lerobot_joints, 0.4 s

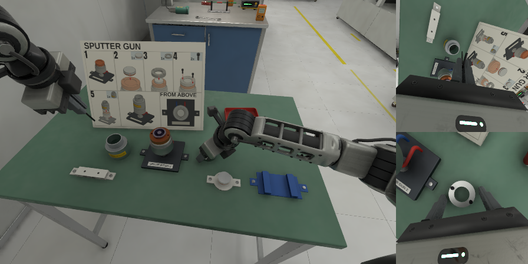R joints 42 41 -64 107 -138 70 31, 463 -127 17, 37 20 -91, 48 -88 1, 76. L joints 86 48 -79 106 -107 85 140, 510 191 220, 37 -3 -93, 92 -12 37, 3. Torso joints 476. Base. Head -12 47. Camera 118 -16 499, 67 -14 -73, -21 -98 0
{"right_j1.pos": 41.9, "right_j2.pos": 40.6, "right_j3.pos": -63.8, "right_j4.pos": 106.9, "right_j5.pos": -138.2, "right_j6.pos": 70.0, "right_j7.pos": 30.5, "right_grip.pos": 69, "left_j1.pos": 86.5, "left_j2.pos": 47.6, "left_j3.pos": -79.1, "left_j4.pos": 105.8, "left_j5.pos": -107.2, "left_j6.pos": 85.3, "left_j7.pos": 140.0, "left_grip.pos": 3, "t1.pos": 476.3, "forward.pos": 0.0, "left.pos": 0.0, "turn_left.pos": 0.0, "pan.pos": -11.9, "tilt.pos": 47.0}

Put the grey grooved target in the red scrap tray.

{"right_j1.pos": 46.4, "right_j2.pos": 41.8, "right_j3.pos": -60.9, "right_j4.pos": 112.2, "right_j5.pos": -133.2, "right_j6.pos": 77.2, "right_j7.pos": 31.6, "right_grip.pos": 69, "left_j1.pos": 86.5, "left_j2.pos": 47.6, "left_j3.pos": -79.0, "left_j4.pos": 105.8, "left_j5.pos": -107.2, "left_j6.pos": 85.3, "left_j7.pos": 140.0, "left_grip.pos": 0, "t1.pos": 476.3, "forward.pos": -0.1, "left.pos": 0.0, "turn_left.pos": 0.0, "pan.pos": -11.9, "tilt.pos": 47.0}
